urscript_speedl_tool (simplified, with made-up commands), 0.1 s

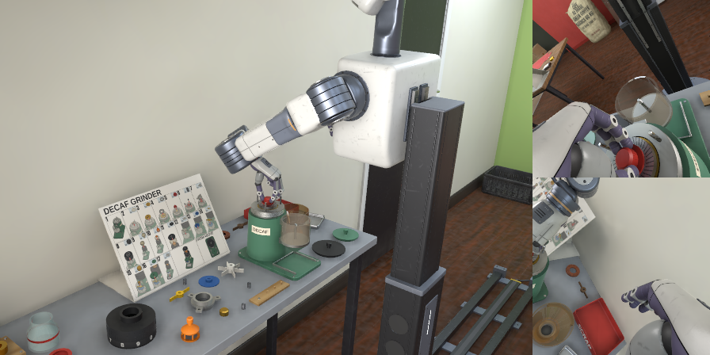R 200 565 1970, 0 100 0, -99 0 16, 96, tips 15 -12 123, 21 106 124, 4 106 125, -13 107 122, -28 104 102. L 27 741 1757, 0 100 1, -95 0 31, 18, tips 17 -29 124, 24 -62 125, 6 -63 125, -10 -43 56, -22 -41 51. Base. Camera 961, 1 36 93, 100 -3 0

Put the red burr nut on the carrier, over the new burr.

right: speedl(in_tool([0.000, 0.000, 0.000, 0.00, 0.00, 0.00]), a=5)
right: rq_move(0)
right: set_thumb([0.000, 0.000, 0.000])
right: set_index([0.000, 0.000, 0.000])
right: set_middle([0.000, 0.000, 0.000])
right: set_ring([0.000, 0.000, 0.000])
right: set_little([0.000, 0.000, 0.000])
left: speedl(in_tool([-0.001, -0.004, 0.004, 0.04, -0.03, 2.19]), a=5)
left: rq_move(246)
left: set_thumb([0.000, 0.000, 0.000])
left: set_index([0.000, 0.000, 0.000])
left: set_middle([0.000, 0.000, 0.000])
left: set_ring([0.000, 0.000, 0.000])
left: set_little([0.000, 0.000, 0.000])
set_base([0.000, 0.000, 0.00])
